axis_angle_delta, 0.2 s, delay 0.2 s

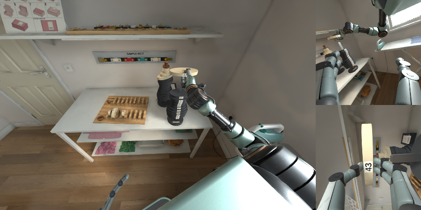R 590 -446 478, 92 -40 0, 0 0 -100, 16, tips 0 -17 145, 12 16 146, -12 16 146. L 195 17 309, 15 -99 5, -90 -16 -40, 126, tips 0 75 145, 12 -74 147, -12 -74 147. Base. Head -26 43. Camera 126 -37 784, 66 -32 -68, -44 -90 0

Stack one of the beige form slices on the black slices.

right position: 0.0 0.0 -2.6; rotation: -0.10 0.99 -0.02 0.9; gripper: 0.1; thumb: 0.0 2.6 -1.4; index: 0.0 -2.3 -1.0; middle: 0.0 -2.4 -1.1
left position: 0.0 0.0 0.0
base: 0.0 0.0 0.0
